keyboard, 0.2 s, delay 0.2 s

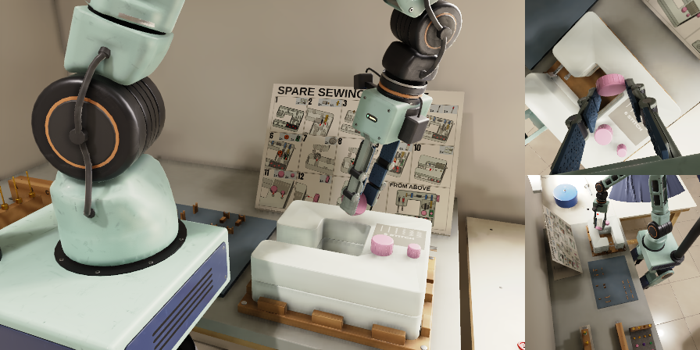R 157 299 650, -19 96 20, 76 1 65, 42. Base. Camera 449, -1 37 93, 100 2 0

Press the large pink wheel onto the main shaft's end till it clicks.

> d43 f1 s9 i4 q7 j6 x11
